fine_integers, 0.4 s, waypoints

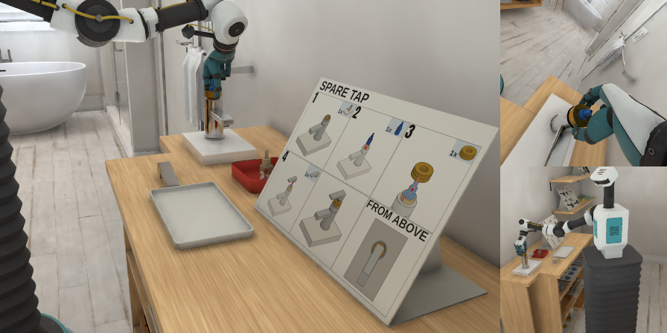R 583 -400 1014, 0 0 -100, 50 87 0, 45, tips 15 16 125, 24 76 125, 6 76 125, -10 40 66, -22 39 59. Base. Camera -375 -1354 1286, 71 61 -34, 65 -76 0
58306,-40032,101366,-8127,-30303,-27,4462,1495,1641,12452,2364,7623,12533,603,7582,12536,-1009,4004,6571,-2163,3948,5925,0,0,0

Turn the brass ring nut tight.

58208,-40048,101440,-9964,-29770,-38,2526,1706,4571,11663,2279,6234,12252,600,6300,12126,-1009,4004,6271,-2063,3948,5725,-3,-10,3
